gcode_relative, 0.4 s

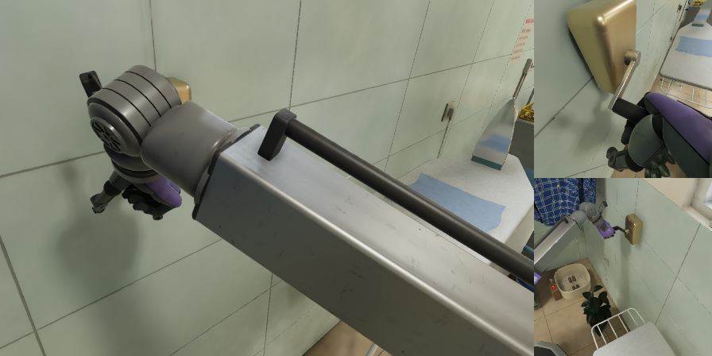R 869 -46 1161, 62 20 -75, -14 -92 -36, 0, tips 15 15 122, 24 22 77, 6 29 74, -8 26 66, -19 29 66. Camera 505 253 1458, 36 -80 -49, -89 -45 7

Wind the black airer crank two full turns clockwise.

G91 G1 X-13.2 Y-37.2 Z82.7
M100 (index) 1.2 0.2 -1.0
